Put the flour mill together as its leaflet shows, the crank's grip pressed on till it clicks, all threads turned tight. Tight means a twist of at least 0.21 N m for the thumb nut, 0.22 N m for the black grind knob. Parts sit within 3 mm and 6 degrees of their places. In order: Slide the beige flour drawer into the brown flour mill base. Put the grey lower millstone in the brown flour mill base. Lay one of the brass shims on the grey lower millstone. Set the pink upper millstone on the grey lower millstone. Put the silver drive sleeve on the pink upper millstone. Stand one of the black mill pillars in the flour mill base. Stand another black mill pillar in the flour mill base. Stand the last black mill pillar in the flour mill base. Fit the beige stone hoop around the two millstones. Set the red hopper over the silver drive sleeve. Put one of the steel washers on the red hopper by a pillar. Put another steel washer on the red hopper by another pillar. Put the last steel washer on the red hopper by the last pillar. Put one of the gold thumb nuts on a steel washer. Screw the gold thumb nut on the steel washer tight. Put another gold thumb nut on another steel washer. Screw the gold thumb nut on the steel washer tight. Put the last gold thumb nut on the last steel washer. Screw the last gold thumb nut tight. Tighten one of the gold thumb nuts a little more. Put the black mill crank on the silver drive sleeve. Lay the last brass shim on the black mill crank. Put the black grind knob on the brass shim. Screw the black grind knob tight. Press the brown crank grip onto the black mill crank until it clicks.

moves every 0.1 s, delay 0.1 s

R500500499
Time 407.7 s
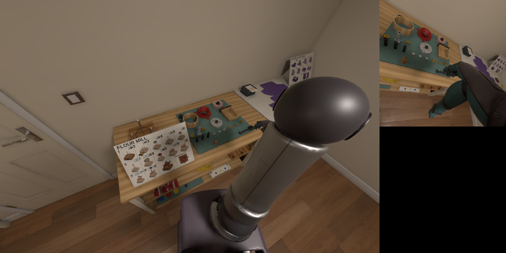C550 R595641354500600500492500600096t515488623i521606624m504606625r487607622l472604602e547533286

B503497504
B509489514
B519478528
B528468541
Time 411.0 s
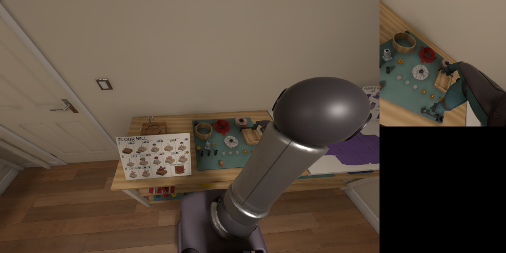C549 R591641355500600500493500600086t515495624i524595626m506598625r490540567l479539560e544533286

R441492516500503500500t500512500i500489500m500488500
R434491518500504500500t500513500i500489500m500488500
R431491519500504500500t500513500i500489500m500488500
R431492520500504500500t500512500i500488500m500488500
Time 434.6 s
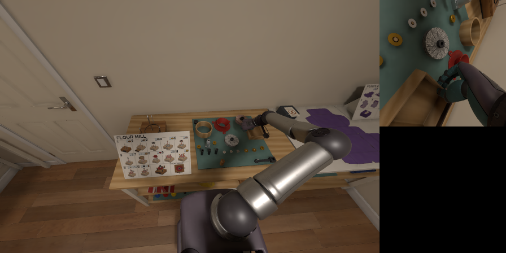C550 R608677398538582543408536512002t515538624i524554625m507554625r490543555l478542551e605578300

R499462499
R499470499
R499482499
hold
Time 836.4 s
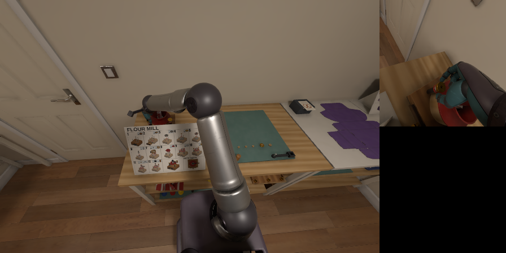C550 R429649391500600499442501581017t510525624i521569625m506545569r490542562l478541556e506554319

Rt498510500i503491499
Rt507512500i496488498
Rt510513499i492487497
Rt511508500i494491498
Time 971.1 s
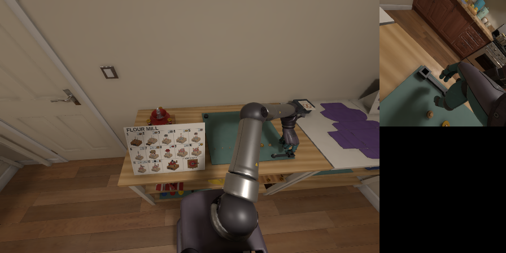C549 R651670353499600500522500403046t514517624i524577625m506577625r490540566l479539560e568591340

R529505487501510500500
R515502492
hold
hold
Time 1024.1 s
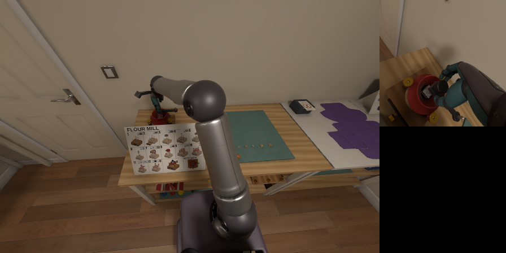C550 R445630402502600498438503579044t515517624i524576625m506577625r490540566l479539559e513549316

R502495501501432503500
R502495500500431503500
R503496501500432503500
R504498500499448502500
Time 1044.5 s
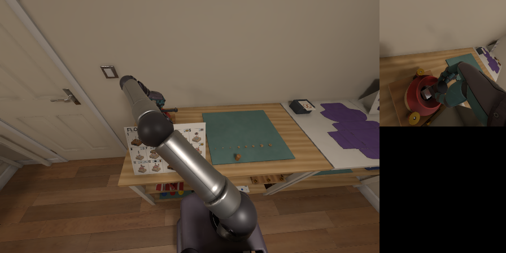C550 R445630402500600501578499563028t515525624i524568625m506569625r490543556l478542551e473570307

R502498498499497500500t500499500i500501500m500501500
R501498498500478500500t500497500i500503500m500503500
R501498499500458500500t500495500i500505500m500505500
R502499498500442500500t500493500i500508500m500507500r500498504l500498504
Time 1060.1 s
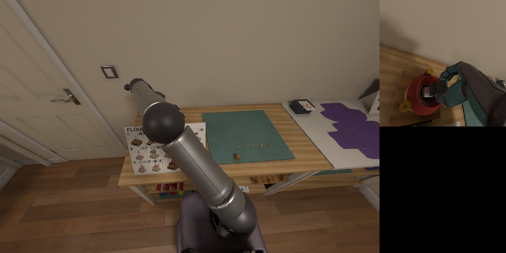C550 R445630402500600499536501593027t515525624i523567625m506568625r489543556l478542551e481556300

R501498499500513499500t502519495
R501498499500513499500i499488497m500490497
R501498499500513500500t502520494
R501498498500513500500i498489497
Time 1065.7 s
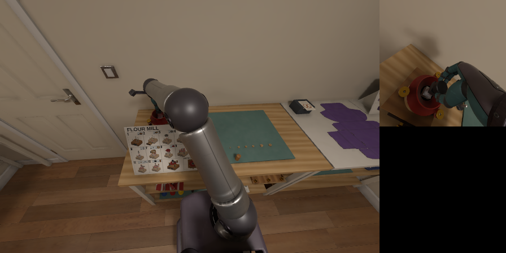C550 R445630402500600500496500600028t515525624i524567625m506568625r490541558l478541552e490550301

R501498499500541500500t501511498i499494499m500494498r500501499l500501499
R501498499500540500500r500502499
R501498498500540500500
R501498498500540500500t501510498i499495499
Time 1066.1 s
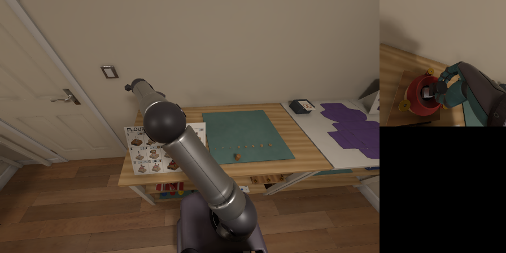C550 R445630402499600500535500594028t515524624i524567626m506568625r490542556l478542551e481556300

R501498498500541500500t501509498i499496499m500496499
R501498498500539500500t501507499r499500500
R501498498500528500500t501506499i499497499m500497499r499500501l501500501
R501498498500516500500t501504499i500498499m500497499r500500501l500500501
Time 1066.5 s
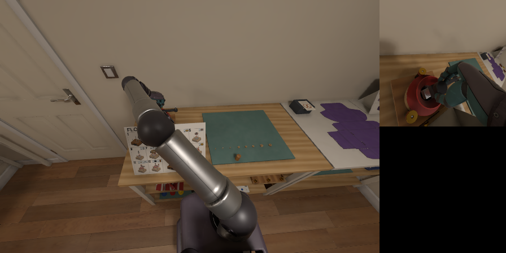C550 R445630402499600500572500569029t515524624i524567626m506568626r490543556l478542551e474567305

R501498498499505500500t500502500i500499500m500499500
R501498498499497500500t500499500i500501500m500501500r501500499l500500499
R502499499499478500500t500497500i500503500m500503500l500500499
R502499499500459500500t500495500i500505500m500505500r500500499
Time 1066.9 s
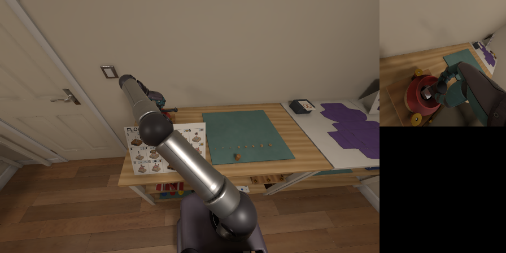C550 R445630402500600500580500560031t514523625i524569626m506570626r491543556l478542551e473570307

R502499499500443500500t500493500i500508500m500508500r500498503l500499501
R502499498501435500500t501496500m500505500r499498506l501498505
R501500498501431501500i500503500r500498506l501499504
R501500498501430501500r500499503l501498504
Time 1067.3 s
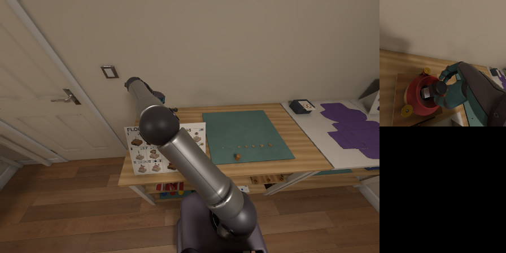C550 R445630403500600499540501592044t514517625i524576626m506576626r491541559l478540552e480557301

R501499498501432501500r500500502l500499504
R501498498501434501500r500500502l500499504
R501497499501436501500
R501496500501436502500r500500502
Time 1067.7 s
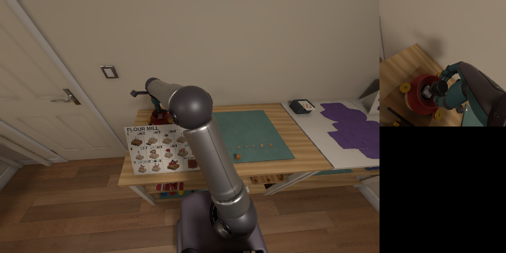C550 R445631402501600498466502594045t515517625i524576626m506577626r490540563l478539558e500547307

R502496500501435502500r500500502
R502495500501433503500
R502495500501432503500
R502496501500431503500
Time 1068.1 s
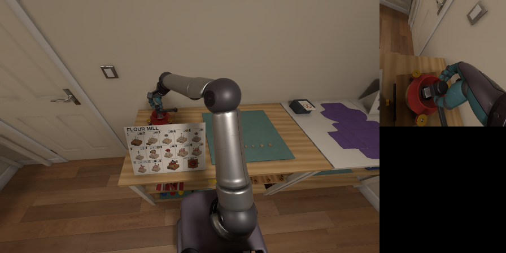C549 R450632401502600499413503549045t515517625i524576626m506577626r490540565l478539559e526555323

R504498501500442503500
R504500500499462502500
hold
hold
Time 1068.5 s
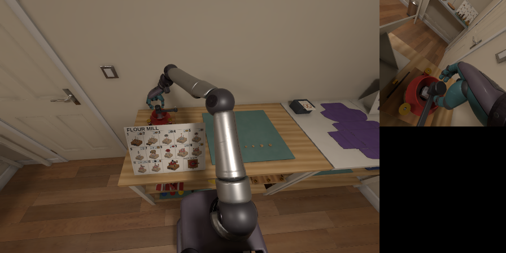C549 R451631402500600500401500485045t515517625i524576626m506577626r490540565l478539559e528572336

hold
hold
R502500500t500505500i500494500m500494500
R502500500500503500500
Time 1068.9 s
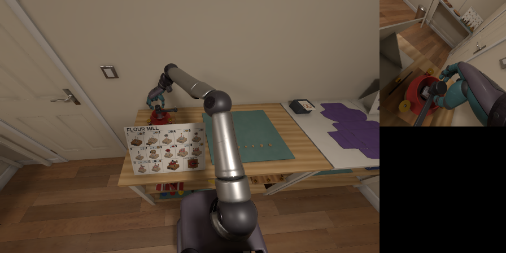C549 R451631401500600500402500480045t515517625i524576626m506577626r490540565l478539559e527574338

R502499500501513500500t500505500i500493500m500494500
R501499499501525500500t500505500i500495500m500495500
R501498498500534500500t500504500
R501499498500539501500t500501499m500498499
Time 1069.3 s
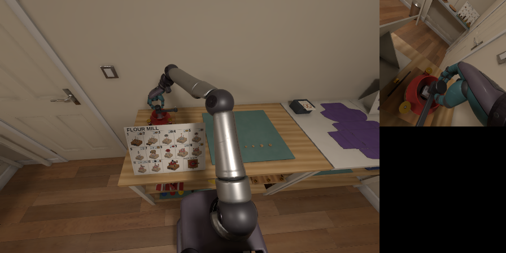C549 R451631402500600500400500496031t515522625i524569626m506569626r490540565l478539559e530567334

R501499499500540501500t501508498i499495499m500496498r500500499l501500499
R502499499501541500500t502514497i499492498m500492497r500500497l501500497
R502498499501540500500t502517496i498491497
R502498499501540500500t502517496m499492497r500500497
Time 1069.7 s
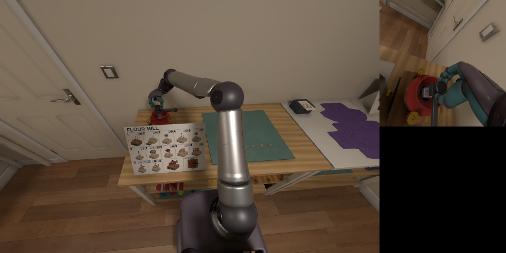C549 R451631402500600500406500534029t515524624i524567626m507568625r490540564l479539558e530558327

R502498499500540500500t502515496r500500497l501501497
R502498499500540500500i499493498
R502498499500541500500i499492498r500500497
R501498499500541500500t502516496i499491498m500492497r499500497l500500498
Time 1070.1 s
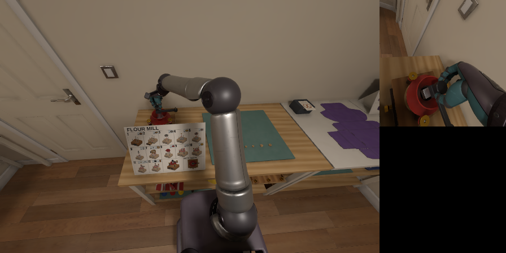C549 R451631402500600500430500572028t515525624i524567625m506567625r491540561l479540555e521550316

R501498499500541500500t501517496l500500498
R501498499501540500500r500501498
R501498499501540500500l500501499
R501497499501539500500t501515496r500501499
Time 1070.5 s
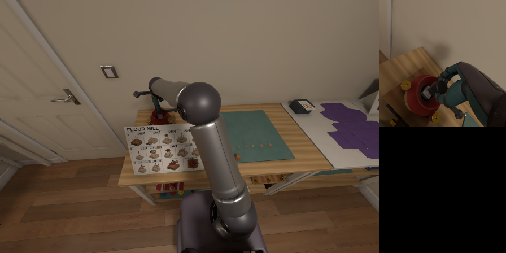C550 R445630402500600499468501595027t515525624i524567625m506567625r490540558l479540552e500547306

R501497499500533500500t501514497i499492498m500493498r499501499l500501499
R502497499500525500500t501512497i499493498r499501499l500501499
R502498499500518500500m500494498
R501498499500515500500t502511497i499494498r500502499
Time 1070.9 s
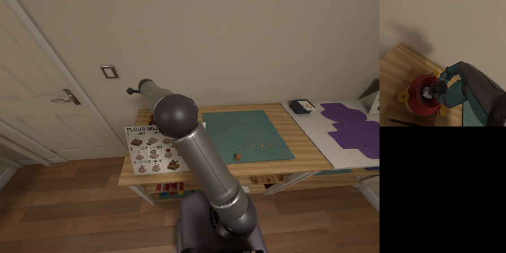C550 R445630402499600500508500600028t514524624i524567625m506568625r490542557l478541551e487551300

R501498499500513499500t502510498m500495498
R501498499500515500500
R501498499500522500500t502514497i499493499m500493498
R501498499500530500500t502516496i498492498m500492497
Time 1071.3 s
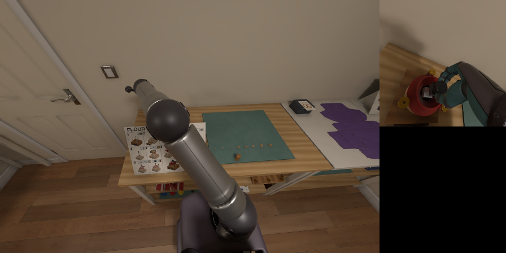C550 R445630402500600500522500598028t515524624i524567625m506568625r490543556l478542551e484553300

R501498499500536500500t502517496
R501498499500539500500i498491498m499491498
R501498499500540500500t502516496m499492498
R501498498500538500500t502515497i499492498
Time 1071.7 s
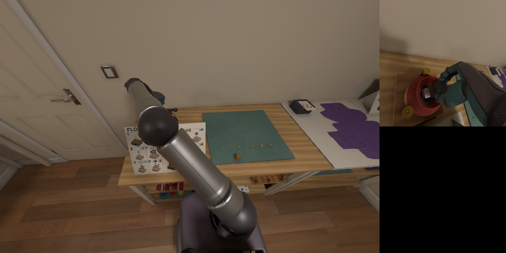C550 R445630402499600500560500580028t514524624i523567625m506567625r490543556l478541551e475564303

R501498498500528500500t502513497i499493498m500494498
R501498498500516500500t502509499i500495499m500496499
R502498498499506500500t501503500i500498500m500498500
R502498498499497500500t500499500i500501500m500501500
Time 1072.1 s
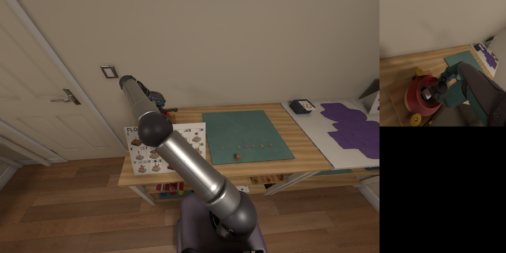C550 R445630402500600501580500560028t514524624i524567626m506568626r490543556l478541551e472571308

R502498499499479500500t501497500i499503500m500503500
R501499499500459500500t501495499i499505499m500505499
R502498499500443501500t501492499i500509499m500508499r500498503l500500503
R502499498500434500500t500495500i500507500r500497504l500499503
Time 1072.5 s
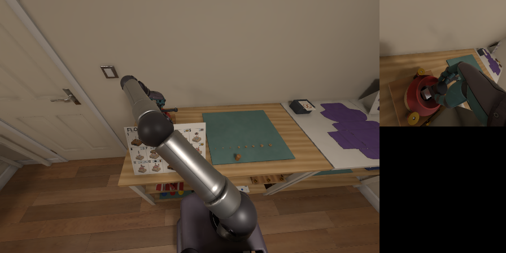C550 R445630402500600500569500572034t514521624i523570626m506571626r490543556l478541551e474566305

R501500498501431500500t500498500m500503500r500498507l501498506
R501501498501430500500r500500504l500499504
R501500498501432501500t500501500r500500503l500500503
R501498498501434501500r500500502l500500502
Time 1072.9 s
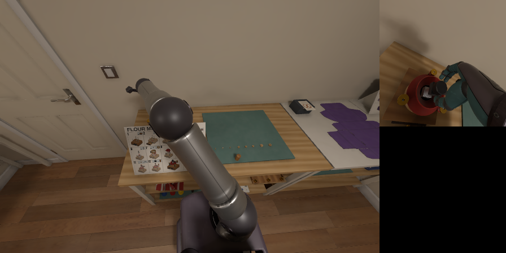C550 R445630402501600499502501600045t515516624i523577626m506576625r490541562l479540556e489551302

R501497499501436502500r500500502
R501496499501436502500t500501500r500500502
R501495500501435502500r500500502l500500501
R501495500501433503500
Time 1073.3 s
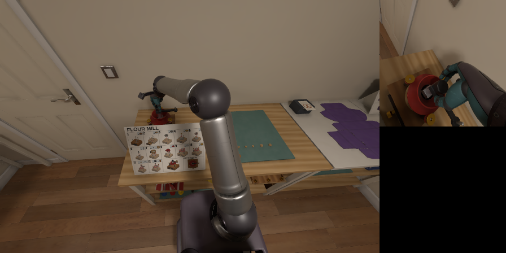C549 R451632401502600499436502577045t515517624i523577626m506576625r490541564l478540558e517549314

R502495501501432503500
R503496501500431503500l501499501
R504498501500442502500
R504500500499462502500
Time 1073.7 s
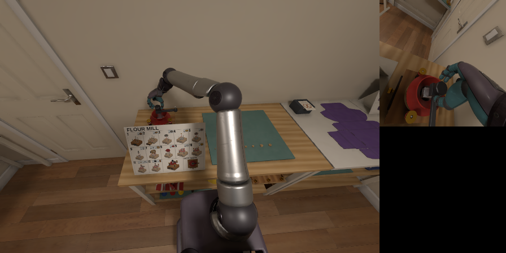C549 R450631402501600501401501513044t515517624i523577626m506576625r490541566l478540559e529564331

hold
hold
hold
hold
